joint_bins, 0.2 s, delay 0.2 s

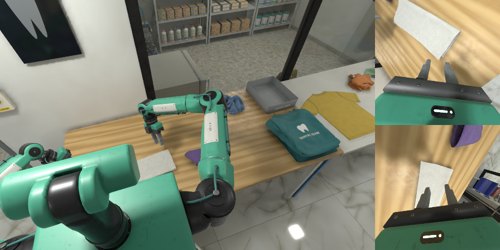R joints 92 25 -112 80 -66 90 -73, 573 -155 126, -46 -9 -88, -74 -52 44, 38. L joints 57 62 -65 107 101 -71 -117, 530 254 151, -4 -54 -84, -45 76 -47, 36. Torso joints 675. Base. Camera -105 -128 990, 64 -19 -74, -30 -95 -2

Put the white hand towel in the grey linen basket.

129 130 131 140 120 118 121 87 132 129 126 136 118 122 161 89 128 128 128 128
